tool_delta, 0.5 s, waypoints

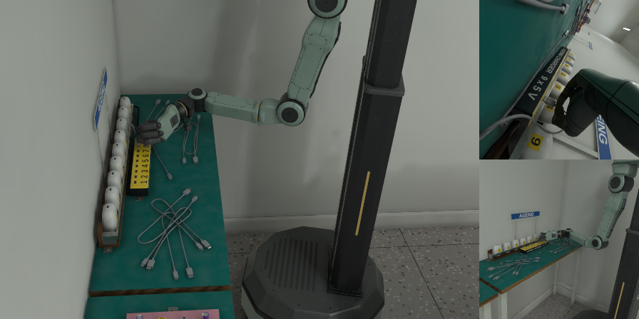R -319 1037 1662, -97 21 -12, 12 -2 -99, 0, tips 22 46 129, 25 63 131, 8 54 76, -14 51 68. Base. Camera 1114, 2 56 83, 100 -4 0

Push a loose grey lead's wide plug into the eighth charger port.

R507500501500500500500t501507496i501494497m500500500r500500500 B500500500
